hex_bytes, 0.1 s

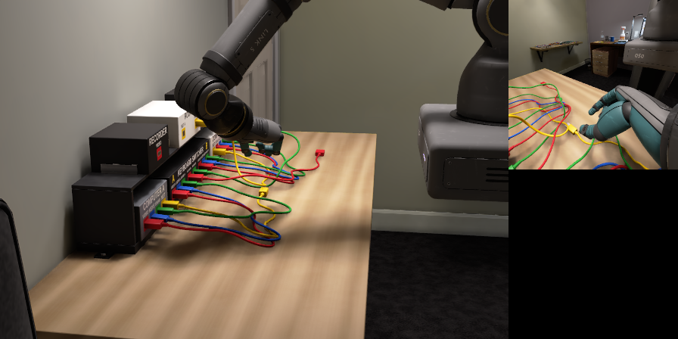R 4 304 1173, -11 69 71, 99 5 11, 12, tips 12 22 105, 13 57 106, 5 37 62. Base. Camera 1165, 0 28 96, 100 1 0

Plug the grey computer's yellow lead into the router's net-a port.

7BD81684C7957FB865D9B800800800800800800800800800800800800
